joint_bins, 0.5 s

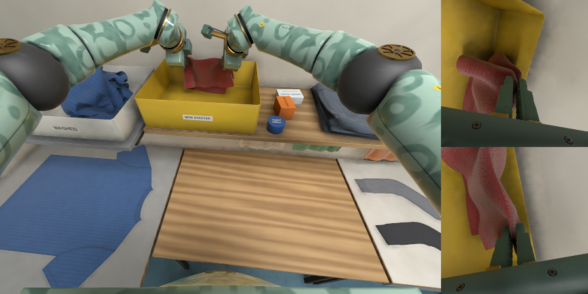R joints 97 2 -95 44 -124 54 -55, 730 -16 574, 74 21 -63, 66 -5 75, 8. L joints 99 12 -98 45 -122 58 113, 746 127 571, 74 -7 -67, 67 -6 74, 7. Torso joints 538. Base. Head 0 48. Camera 98 0 824, 67 0 -74, 0 -100 0

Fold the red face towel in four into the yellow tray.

123 120 131 109 134 122 116 14 122 121 130 114 129 120 124 10 128 128 128 128 128 128
